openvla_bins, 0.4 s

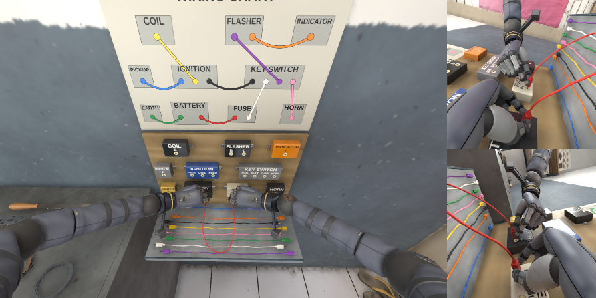R 41 204 752, -43 13 89, -89 -24 -40, 0, tips 15 36 124, 16 57 125, 7 45 63, -10 43 56, -22 42 51. L -77 202 754, 41 14 90, -89 26 36, 0, tips 15 -36 124, 17 -57 125, 7 -45 63, -10 -43 56, -22 -41 51. Base. Head 0 39. Camera 742, 0 -78 -62

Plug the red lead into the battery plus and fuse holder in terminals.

130 122 138 128 128 128 2 129 130 126 128 125 126 128 128 128 128 128 128 128 128 128 127 122 139 129 128 128 1 128 126 127 129 130 127 128 127 127 128 128 128 128 128 128 128 128 128 128 128
